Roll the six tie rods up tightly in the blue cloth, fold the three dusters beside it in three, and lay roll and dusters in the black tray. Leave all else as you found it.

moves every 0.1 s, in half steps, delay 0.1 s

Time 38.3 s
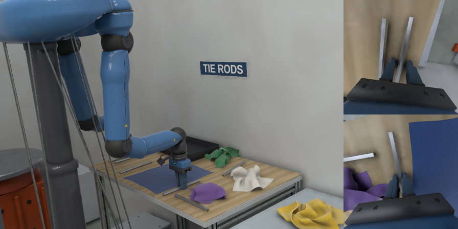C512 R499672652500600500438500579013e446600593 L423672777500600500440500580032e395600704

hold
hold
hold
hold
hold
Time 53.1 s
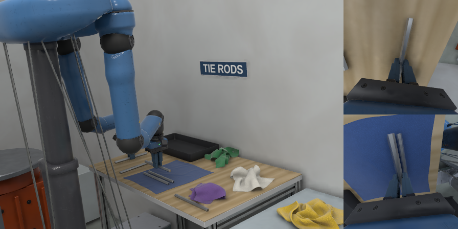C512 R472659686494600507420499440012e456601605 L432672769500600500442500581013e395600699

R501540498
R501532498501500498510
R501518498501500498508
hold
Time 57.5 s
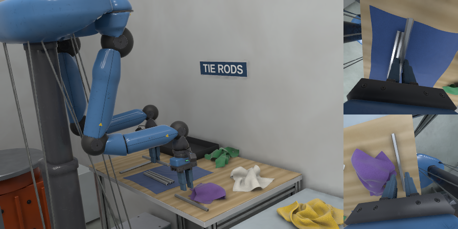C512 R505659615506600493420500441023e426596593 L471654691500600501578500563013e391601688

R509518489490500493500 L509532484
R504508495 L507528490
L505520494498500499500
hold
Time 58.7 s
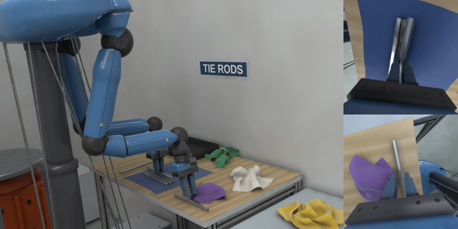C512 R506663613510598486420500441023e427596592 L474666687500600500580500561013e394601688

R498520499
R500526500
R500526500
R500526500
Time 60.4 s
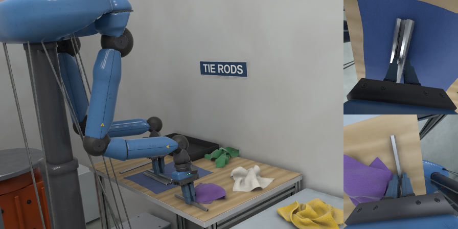C512 R507671613511598486420501441012e428596592 L474665687500600500580500561024e394601688

L488456517500492500500
L486472518501478503500
L485484519501470503500
L485490524500466500500
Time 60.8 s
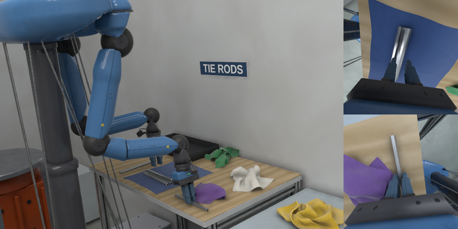C512 R507671613511598486420501441012e428596592 L471656690500600500575500567026e392601688

R498492499 L482494527500464500503
R497472501 L479496528500466500500
R497446507 L478498530500466500500
R492426514 L477500531500464500500
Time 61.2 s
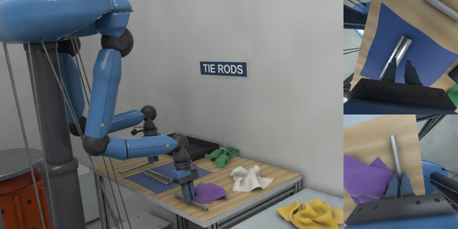C512 R506669613511598486420500441012e427596592 L467655696500600500555500584026e388601688

R486426527 L475500532502464501500
R481440544 L475500531502466501500
R476460555 L477500531500466500500
R472480562 L477500531500466500500
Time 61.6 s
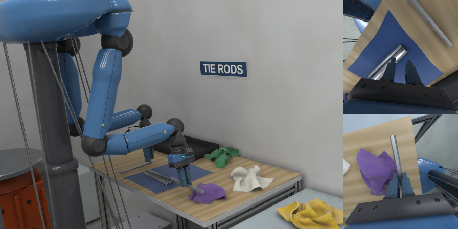C512 R503654619511598486420500441012e428595587 L462654703500600500530500595029e384601687

R469492565 L479500532500466500500
R468498567 L477500531502466501500
R467500569 L475500531502464501500
R467502569 L475500531500464500500
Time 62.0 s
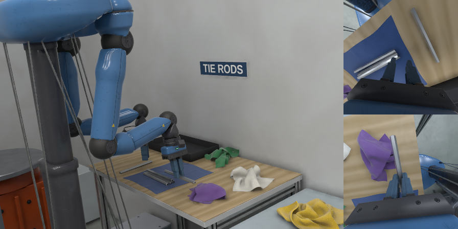C512 R497651633511598485420500441012e436597582 L457655710500600500503500600029e381601686

R467502569 L477498531500466500503
R469500569 L477498531500466500500
R470500568 L477500531502466501500
R468500567 L477502531502464501500
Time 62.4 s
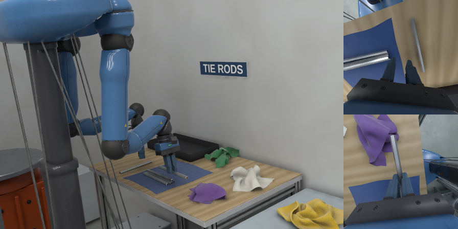C512 R489651648511598485420500441012e446599586 L451654717500600500476500597032e379600684

R467500569 L478504530500464500500
R467500569 L480506526500466500500
R468500567 L483510523500466500500
R468500567 L486512522502466501500
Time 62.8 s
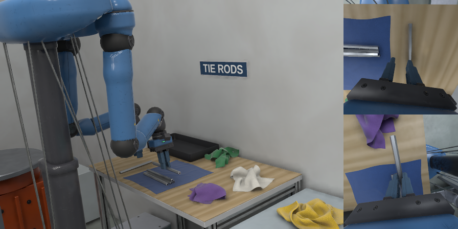C512 R482651662511598485420500441012e453601595 L447655723500600500451500587032e378600682

R469504565 L487518520502472501500
R470510563 L485528519500484500500
R473518556 L486538516
R478528540 L491546509
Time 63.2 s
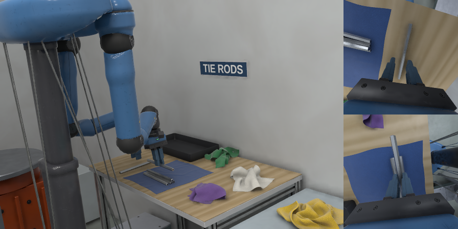C512 R476652675511598485420500441012e456601607 L444659727499600500435500576032e379600681

R483534528 L498548505
R487536518 L499544502
R493526510 L500530500
R497510503 L500512500
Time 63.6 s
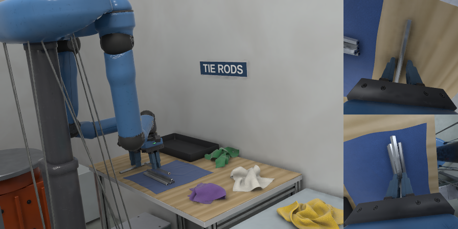C512 R471660684511598486420500441011e456601613 L442670729499600500434500575032e380600681

L500502500
R500500500
hold
R500498500
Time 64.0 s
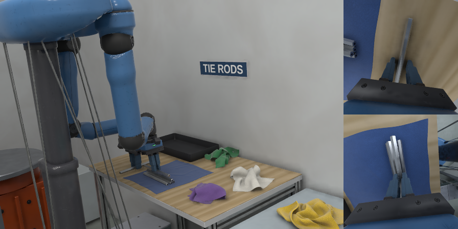C512 R471661685510598486420500441011e456601613 L442672729499600500434500575032e380600681

hold
hold
R500498500
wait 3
R500508500
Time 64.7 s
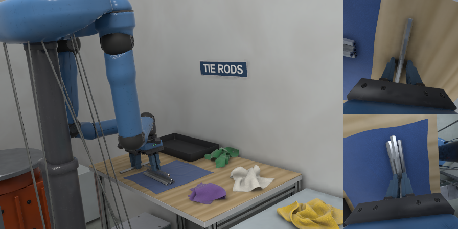C512 R471661685510598486420500441011e456601613 L442672729499600500434500575032e380600681

R498518499 L500500500500500500469
R497522501
R499520502500500500510
R500510500500500500507
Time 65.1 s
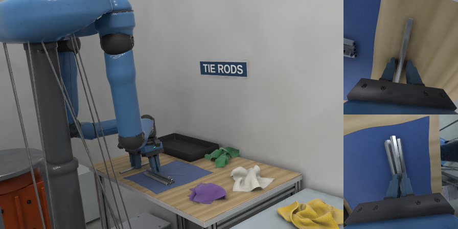C512 R471664685510598486420500441011e456600614 L442672729499600500434500575032e380600681

hold
hold
hold
hold
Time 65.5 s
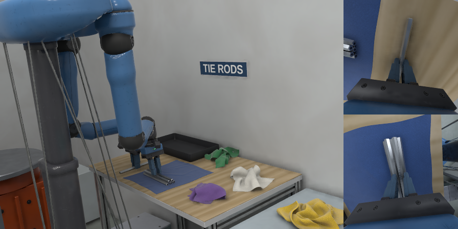C512 R471666685510598486419500441019e456600614 L442672729500600500434500575013e380600681

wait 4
R500496500 L501496498
R500482500 L501478498500504500500
R500466496 L501456498500512500500
R505458478502500501500 L502436495500518500500
